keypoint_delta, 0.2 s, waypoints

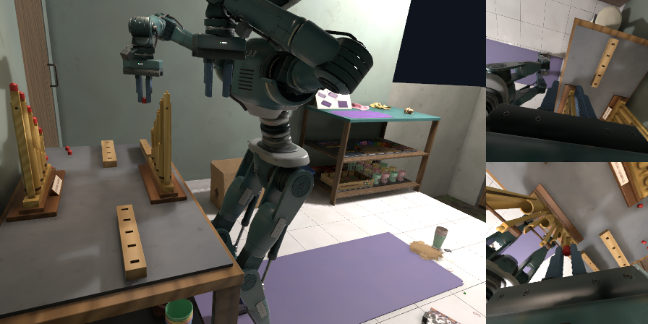R -302 164 1004, 1 100 1, -100 1 3, 15. L -53 92 736, 0 100 0, -91 1 -42, 31. Base. Camera 456, 3 33 94, 100 -8 0

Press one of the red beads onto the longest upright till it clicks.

R529469465486500504516500498 L500500500 B500500500
